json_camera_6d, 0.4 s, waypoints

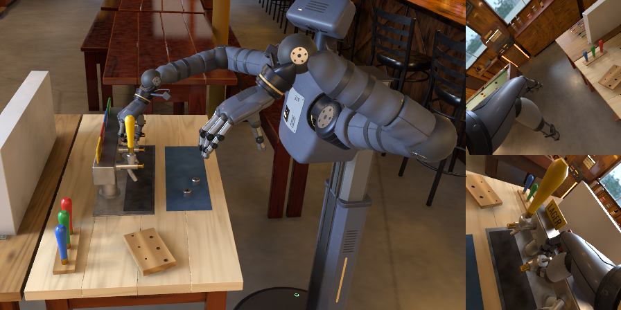R -355 -56 1733, -6 88 47, -65 32 -69, 21, tips 15 27 124, 25 62 125, 5 64 124, -10 40 62, -21 39 56. L 1 -16 975, -6 88 47, 98 -4 21, 96, tips 15 12 123, 21 -106 124, 4 -106 125, -13 -107 122, -28 -104 102. Base. Camera 969, 6 -88 -47
{"right": {"position": [-0.355, -0.056, 1.733], "rotation": [0.757, 0.347, -0.553, -0.650, 0.320, -0.689], "gripper": 0.021, "thumb": [0.015, 0.027, 0.124], "index": [0.025, 0.062, 0.125], "middle": [0.005, 0.064, 0.124], "ring": [-0.010, 0.040, 0.062], "little": [-0.021, 0.039, 0.056]}, "left": {"position": [0.001, -0.016, 0.975], "rotation": [-0.204, -0.469, 0.859, 0.977, -0.041, 0.210], "gripper": 0.096, "thumb": [0.015, 0.012, 0.123], "index": [0.021, -0.106, 0.124], "middle": [0.004, -0.106, 0.125], "ring": [-0.013, -0.107, 0.122], "little": [-0.028, -0.104, 0.102]}, "base": [0.000, 0.000, 0.000]}

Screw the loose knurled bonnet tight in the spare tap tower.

{"right": {"position": [-0.355, -0.056, 1.734], "rotation": [0.470, 0.438, -0.766, -0.881, 0.173, -0.441], "gripper": 0.006, "thumb": [0.018, 0.058, 0.112], "index": [0.022, 0.047, 0.120], "middle": [0.005, 0.049, 0.119], "ring": [-0.010, 0.040, 0.058], "little": [-0.021, 0.040, 0.053]}, "left": {"position": [0.001, -0.016, 0.975], "rotation": [-0.204, -0.470, 0.859, 0.977, -0.041, 0.210], "gripper": 0.096, "thumb": [0.015, 0.012, 0.123], "index": [0.021, -0.106, 0.124], "middle": [0.004, -0.106, 0.125], "ring": [-0.013, -0.107, 0.122], "little": [-0.028, -0.104, 0.102]}, "base": [0.000, 0.000, 0.000]}
